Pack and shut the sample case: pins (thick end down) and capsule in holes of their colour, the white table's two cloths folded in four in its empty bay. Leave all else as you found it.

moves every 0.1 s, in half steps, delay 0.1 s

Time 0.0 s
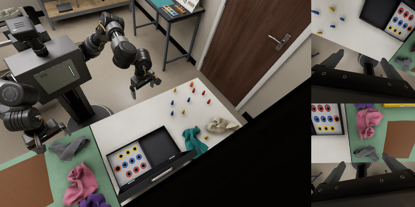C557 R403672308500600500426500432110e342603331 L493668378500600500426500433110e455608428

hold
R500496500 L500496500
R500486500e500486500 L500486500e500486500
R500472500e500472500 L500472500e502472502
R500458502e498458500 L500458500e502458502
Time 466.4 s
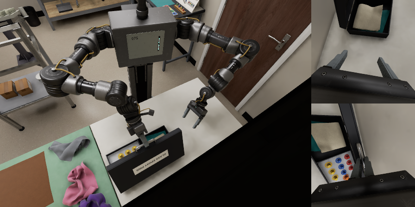C557 R498687315540573445537432436010e410622354 L563720361464581454452526584090e632636429

R476518543496500497500e475512503
R476520543496500497500e477512503
R477522539496500497500e482514502
R479524538496500497500e482520502
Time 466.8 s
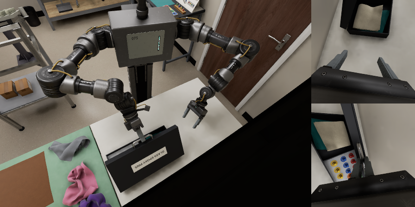C557 R494691322541571443536430439010e406625354 L563720361464581454451526584090e632636429

R479526538e482524502
R479528536498500498500e484522502
R479530534496500497500e484524502
R481532534e486530502
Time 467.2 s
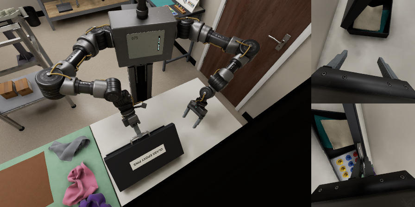C557 R490697328542569441535427441010e403630355 L563720361464581454452526584090e632636429

R482534532498500498500e484534502
R484534530496500497500e486536502
R484538528496500497500e484538502
R484538526496500497500e481540504
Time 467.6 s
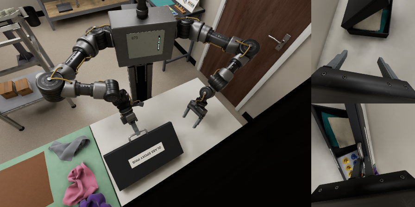C557 R487704334543566439534425443010e400637355 L563720361464581454452526584090e632636429

R487540524498500498500e479546507
R487540520499500496500e470552514
R489540521497500496500e466558516
R489544519e463568519
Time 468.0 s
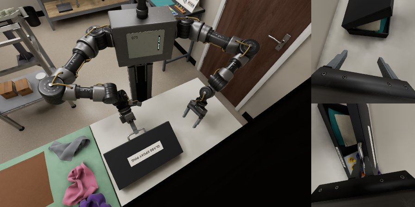C557 R485712338544564437533423445010e395647357 L563720361464581454452526584090e632636429

R492542517496500497500e460570525
R492544515e457576533
R494544513497500496500e455574538
R494542511
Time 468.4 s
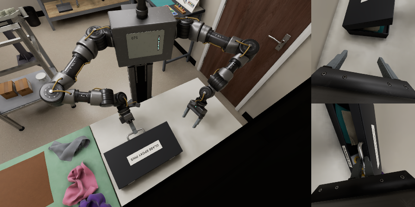C557 R483720341545562436532422447010e387661363 L563719361464581454452526584090e632636429

R495540509497500496500
R497532506
R497524504
R500510502
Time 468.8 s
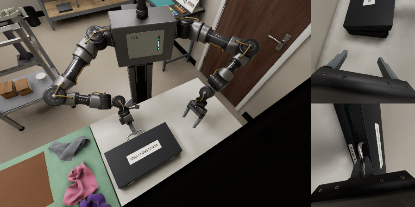C557 R482728342546560435531420448010e383672369 L563720361464581454452526584090e632636429

hold
hold
hold
R500504500500500498500
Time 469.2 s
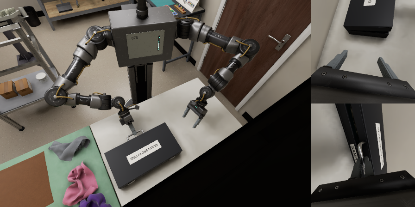C557 R482729343546560435531420448010e383673369 L563720361464581454451526584090e632636429

R500510502498500498500
R500516502
R500518502
R500516502
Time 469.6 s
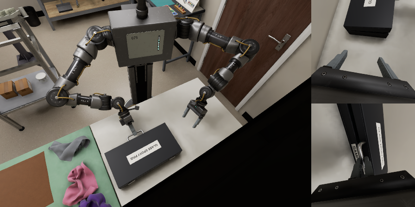C557 R482732343546559434530419449010e383676371 L563720361464581454452526584090e632636429

R500516502500502498500
R500514502
R500514502
hold
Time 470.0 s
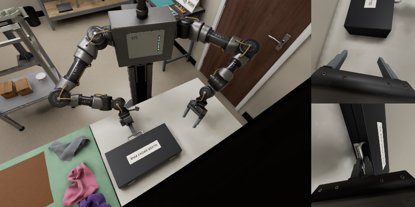C557 R482734343546558433530419450010e383680373 L563720361464581454452526584090e632636429

hold
R502502498500500500514
R502500498
hold
hold
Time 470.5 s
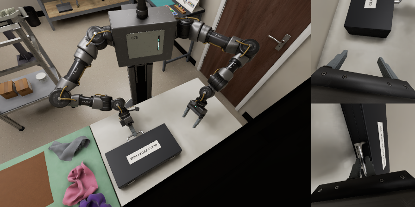C557 R482734343546558433530419450024e383680373 L563720361464581454452526584090e632636429

hold
hold
hold
R495494507 L500496502500500500503
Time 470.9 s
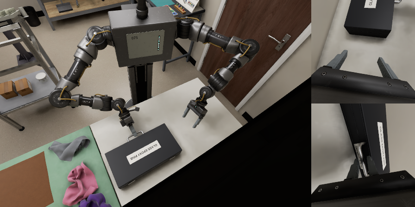C557 R482734343546558433530419450024e383679373 L563720361464581454452526584090e632636429

R492488513500500500503 L499494506500500500507
R487480522 L500488512
R484474526502500500509 L500484516500500500504
R486468526506500501500e487462488 L501480522
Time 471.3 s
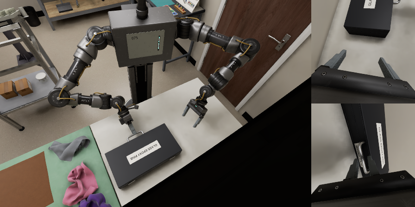C557 R479730347546559434530420449033e381679374 L563717363464581454451526583101e633635430

R493464523510498503510 L501480526
R498468516511498506500 L501482526500500498500
R497472510511500506500 L501484522
R495474505511500506511 L501486520
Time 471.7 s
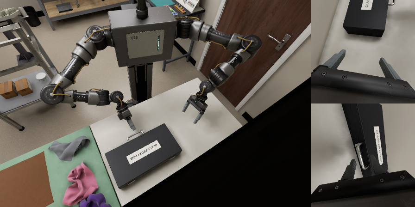C557 R479724350546564438532423444043e384661364 L563714368465581454452526583101e635633433

R491470505515500508500 L501486524502500498503
R490462503517500510512 L500482530502500498504
R488458500518502515500e595354468 L502480531
R492456503520502515513e564384490 L502480533
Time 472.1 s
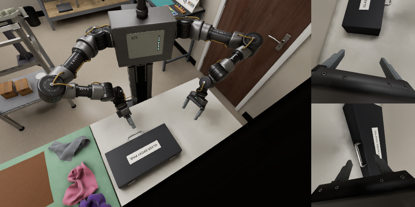C557 R478717351543572445536431437067e400633355 L564711373466582454452526584105e636630436

R491452505522500513500e540398501 L499478534502498498500
R491450505522500513515e523408511 L499478534503498496503
R493446507522500513500e510410517 L499476534
R495448507522500513512e501422520 L501478536
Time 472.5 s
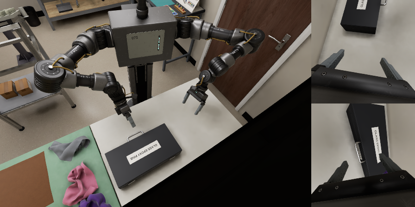C557 R476707352536583457541445428095e405615357 L564706380467583455451526583108e638627440

R497448508521498511500e495432524 L501478534500500498500
R499456508519498509504 L502480529
R497468506513500506500 L499486520
R496480501509500505500 L498492514
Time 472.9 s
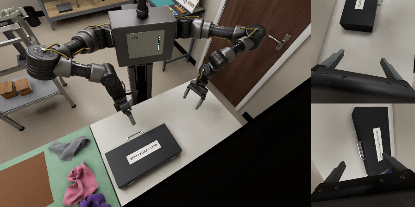C557 R476698354531590468545457422110e404604361 L564702386468583455451527583108e639624444

R498490502 L499496506
hold
hold
hold
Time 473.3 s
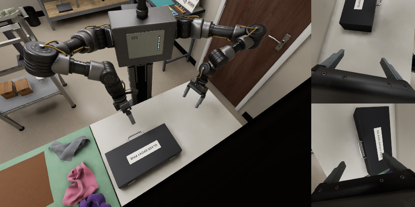C557 R475697354529591470546459421110e404602361 L564702387468583455451526583108e639624444

hold
hold
hold
R500502500
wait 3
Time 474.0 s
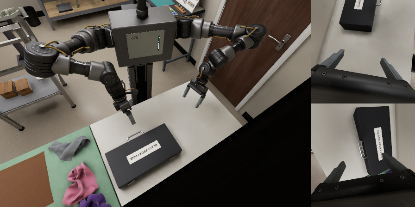C557 R476697354529591470546459421110e404603361 L564702387468583455451526583108e639624444

hold
hold
hold
hold
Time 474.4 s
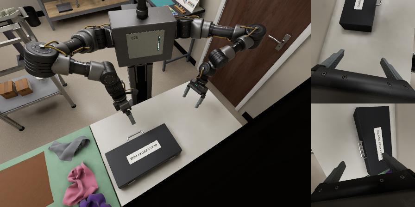C557 R476697354529591470546459421110e404603361 L564702387468583455451526583108e639624444

hold
hold
